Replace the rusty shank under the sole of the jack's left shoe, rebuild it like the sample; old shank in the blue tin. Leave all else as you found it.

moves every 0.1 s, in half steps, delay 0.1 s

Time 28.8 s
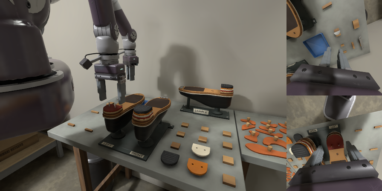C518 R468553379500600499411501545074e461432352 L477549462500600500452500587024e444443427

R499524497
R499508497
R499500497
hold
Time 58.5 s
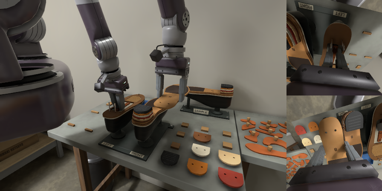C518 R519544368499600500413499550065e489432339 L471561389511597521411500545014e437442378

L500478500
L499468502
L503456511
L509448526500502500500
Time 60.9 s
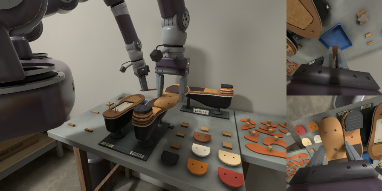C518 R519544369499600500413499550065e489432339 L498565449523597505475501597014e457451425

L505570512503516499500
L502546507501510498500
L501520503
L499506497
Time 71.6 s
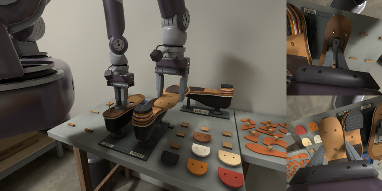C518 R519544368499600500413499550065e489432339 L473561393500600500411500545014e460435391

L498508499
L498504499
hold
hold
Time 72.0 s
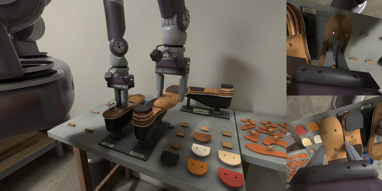C518 R519544368499600500413499550065e489432339 L473562393500600500411500545014e461436391

L498502499500500500510
L498502499500500500509
hold
hold
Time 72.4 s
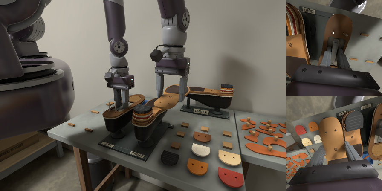C518 R519544368499600500413499550065e489432339 L473562393500600500411500545023e461436391

L498492499
L498478499
L499456508
L499436523
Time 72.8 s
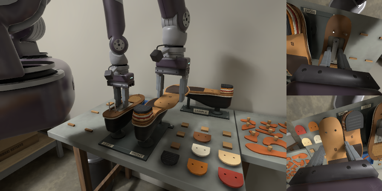C518 R519544368499600500413499550065e489432339 L473559393500600500411500545023e460435391

L498440547500506500500
L497464575500514500500
L498484594500518500500
L500492601502518501500
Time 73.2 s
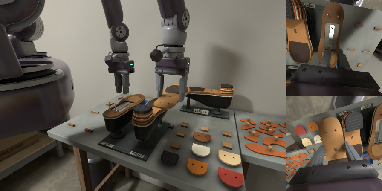C518 R519544368499600500413499550065e489432339 L473549405501600499414501551023e451427396

R493498502 L497494602502516501500
R484496505 L495494601502516501500
R464496514 L497492602502516501500
R442496524 L497494602502516501500
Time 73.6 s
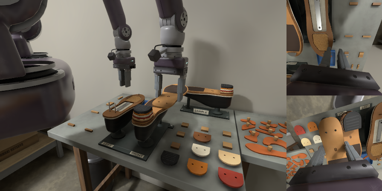C518 R517544370499600500413500550065e488432339 L474548426501600499421501561023e447428409

R425496533 L496496599502514501500
R415494538 L498496594502514501500
R412494539 L497496575502512501500
R410494539 L498496552502508501500
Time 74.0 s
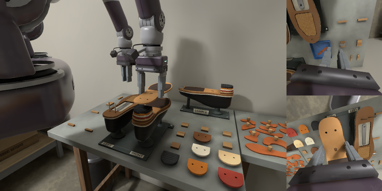C518 R501543378500600499413500550065e480430343 L474547446500600499427501569023e445432420

R410496539 L498496527
R410496539 L499498508
R417504537 L500498500
R427520532
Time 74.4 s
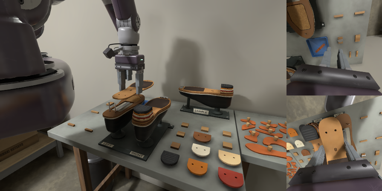C518 R483543387500600500413500550065e469430348 L474547452500600499429500570023e444434423

R449530522
R476530509
R494522500
hold
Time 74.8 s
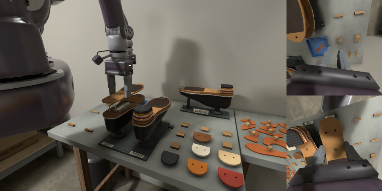C518 R474549391499600500413499550065e464434354 L474547452500600499429500570023e444434423

hold
hold
hold
hold
R501498498
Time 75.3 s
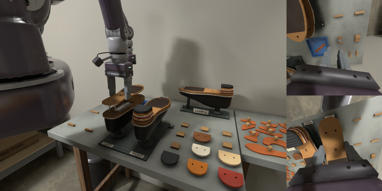C518 R474549391499600500413499550065e464435354 L474547452500600499429500570023e444434423

hold
L499496496
hold
L499498496
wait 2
R499500496
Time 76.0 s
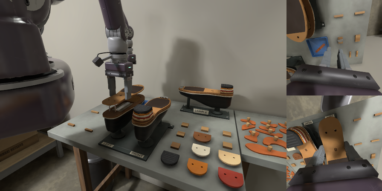C518 R474549391499600500413499550065e464435354 L474547452500600500429500570023e444434423

R500500494
R499504496
R499506496501500498500
R499508497
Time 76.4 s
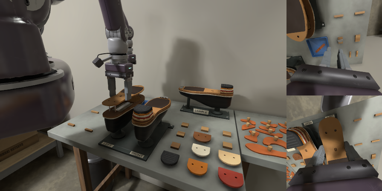C518 R474550391499600500413499550065e464435354 L474547452500600500429500570023e444434423

R499508497
R501506498500500500500
hold
hold
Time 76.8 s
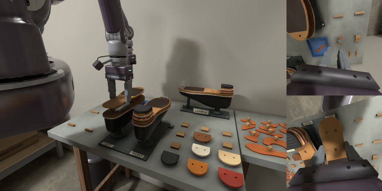C518 R474552391500600500413500550065e464436355 L474547452500600499429500570023e444434423

hold
R499506497
R499514497
R499522497
R499524497
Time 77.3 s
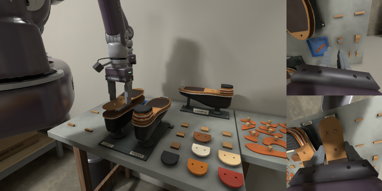C518 R474554391500600499413500550065e465437356 L474547452500600500429500570023e444434423

R499520497
R499516496
R499512496
R501510498
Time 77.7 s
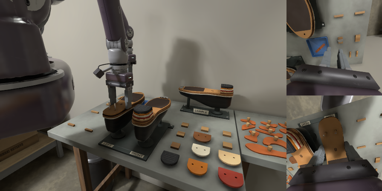C518 R474559390500600500413500550065e465441358 L474547452500600500429500570023e444434423

R501506498
hold
L501498498
hold
R499502497500500500511
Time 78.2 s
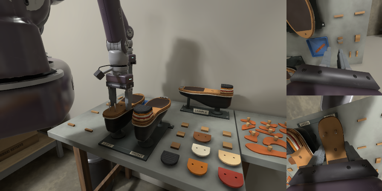C518 R474560391499600499413500550065e465442359 L474547452500600500429500570023e444434423

hold
R499498497
R499484497
R499470497
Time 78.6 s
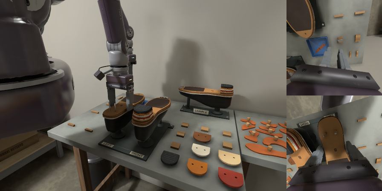C518 R474560391499600499413500550076e465442359 L474547452500600499429500570023e444434423

R501444498
R505424497
R532426493501494498500
R562438490501488498500
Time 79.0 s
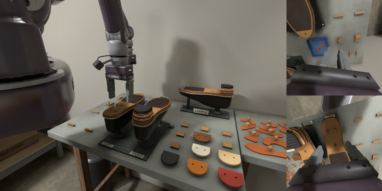C518 R474550391499600500413500550076e464435354 L474547452500600499429500570023e444434423

R588464486500490500500
R603488484
R609502482
R610502484
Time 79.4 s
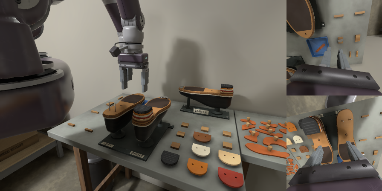C518 R494542387499600500411499545076e476432348 L474547452500600500429500570023e444434423

R608504484
R609506482
R609512482
R606524483
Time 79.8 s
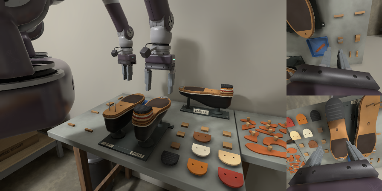C518 R517543384499600500411499545076e488437346 L474547452500600500429500570023e444434423

R602540484
R595554484
R586566487
R575578488
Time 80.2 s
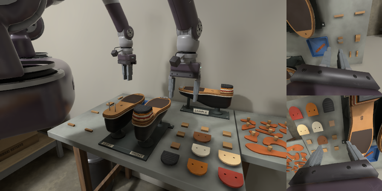C518 R535550381499600499411499545076e498446347 L474547452500600500429500570023e444434423

R565586487
R556592488
R542594492
R529592494503500497500
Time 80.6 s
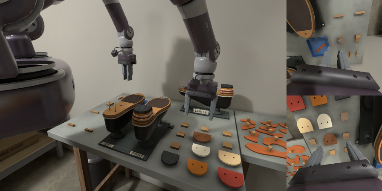C518 R550568378499600499411500545076e509465347 L474547452500600500429500570023e444434423

R516570495
R506546495
R501520498501500498500
R498506499
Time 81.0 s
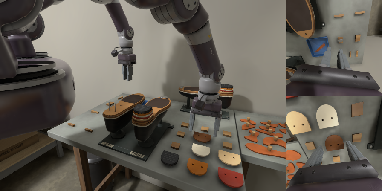C518 R554583378500600500411500545076e512479348 L474547452500600500429500570023e444434423

hold
hold
R498512499500498500500
R498522499
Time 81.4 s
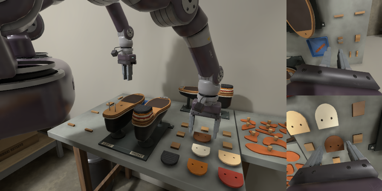C518 R554584378500600500411500545076e512480348 L474547452500600500429500570023e444434423

R498518499
R500506500
hold
R499498497
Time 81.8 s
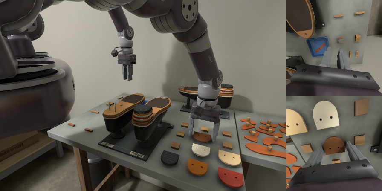C518 R554588378500600500410500544076e512484348 L474547452500600500429500570023e444434423

R499498497500500500460
R499498497500500500460
R499498497500498500460
R499498497502500501490
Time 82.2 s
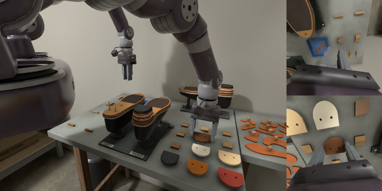C518 R554588378500600500410500544064e513484348 L474547452500600500429500570023e444434423

R498496499502500501490
R498484499501500498490
R498466499
R494436498
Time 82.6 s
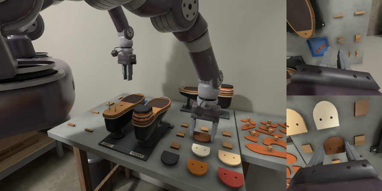C518 R554587378500600500410500544064e512482348 L474547452500600500429500570023e444434423

R484414497499502502500
R470402497
R455400496
R444402497
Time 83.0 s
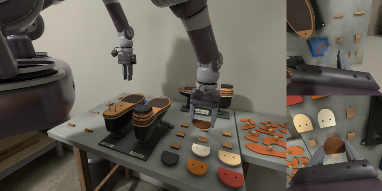C518 R551571378501600501411500545064e510467347 L474547452500600499429500570023e444434423

R434410498
R425418497
R417426497
R407440496
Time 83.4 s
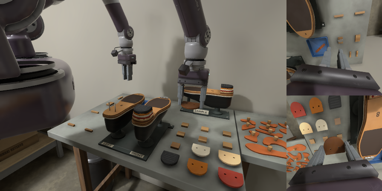C518 R538552378501600501411501545064e500447345 L474547452500600499429500570023e444434423

R400454498
R394470498
R390480497
R390490497
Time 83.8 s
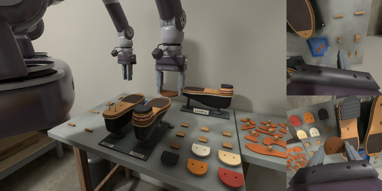C518 R517542379501600501411501545064e486434343 L474547452500600499429500570023e444434423

R388494496
R388496496499500502500
R388496496
R388496496
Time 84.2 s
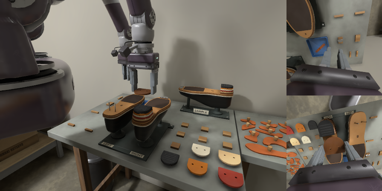C518 R494541379501600500410501545064e473428343 L474547452500600499429500570023e444434423

R392502495
R409524496
R432542497499500502500
R461542496
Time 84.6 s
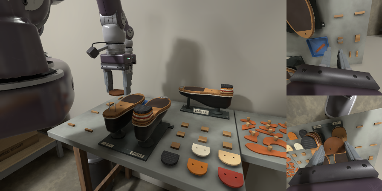C518 R471544379501600500410501545064e461428346 L474547452500600500429500570023e444434423

R486530498
R497516497
hold
hold
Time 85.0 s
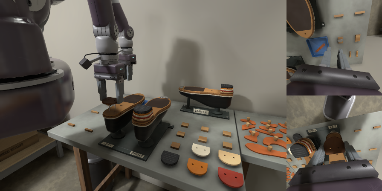C518 R468549379500600500410500545064e460431348 L474547452500600499429500570023e444434423

hold
hold
R499500497500502500500
R499506497
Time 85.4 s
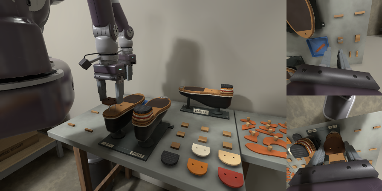C518 R468550379500600500411500545064e460431348 L474547452500600500429500570023e444434423

R499510496
R499510496
R501508498
R499506497
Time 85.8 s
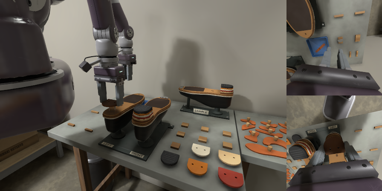C518 R468552379500600500411500545064e461432349 L474547452500600500429500570023e444434423

hold
hold
hold
R499512497
R499524497
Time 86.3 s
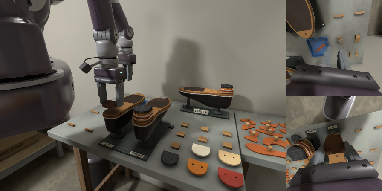C518 R468553379500600500411500545064e461433351 L474547452500600500429500570023e444434423

R499530496
R499526496
R499516496
R499506497500500500512
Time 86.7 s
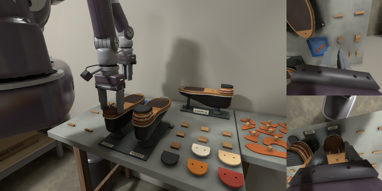C518 R468559379500600500411500545064e461437353 L474547452500600499429500570023e444434423

hold
hold
hold
R501496498
R499486497
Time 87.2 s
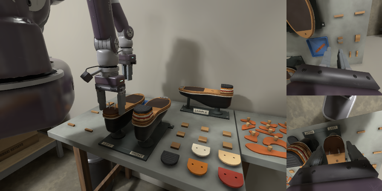C518 R468559379500600500411500545076e461437354 L474547452500600499429500570023e444434423

R499474497
R499450497
R505432497
R531430487
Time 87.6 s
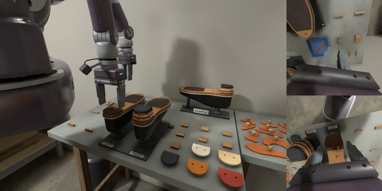C518 R468551379500600500411500545076e461433351 L474547452500600499429500570023e444434423

R564440478
R591464472
R604488468
R609500467
